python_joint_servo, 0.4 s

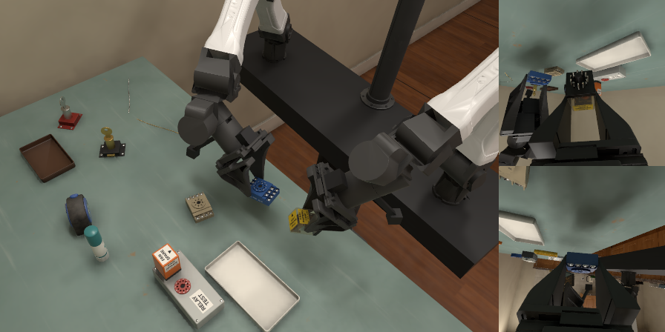R joints 34 39 83 38 42 -66, 403 54 76, -23 74 -63, -95 -32 -4, 42. L joints 6 -11 138 7 67 -13, 390 205 124, 61 -46 -64, 53 84 -10, 34. Camera 746 462 757, -41 -51 -76, -80 60 4
right.servo_j([0.599, 0.676, 1.450, 0.666, 0.738, -1.160])
right.gripper.move(0.042)
left.servo_j([0.113, -0.195, 2.415, 0.123, 1.171, -0.234])
left.gripper.move(0.034)

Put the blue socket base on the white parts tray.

right.servo_j([0.546, 0.584, 1.621, 0.429, 0.609, -1.067])
right.gripper.move(0.032)
left.servo_j([0.108, -0.204, 2.438, -0.056, 0.890, -0.305])
left.gripper.move(0.024)
